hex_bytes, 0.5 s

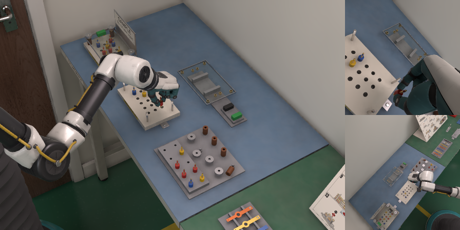R -41 1053 1024, 0 100 0, 70 0 71, 1, tips 15 35 124, 16 58 125, 6 44 65, -10 41 57, -21 41 53. Base. Camera 1145, 0 74 68, 100 1 0

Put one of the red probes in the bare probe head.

CBAA34852800800800FFF80080080080080080080180E7FD7F48167FA800800800800800800
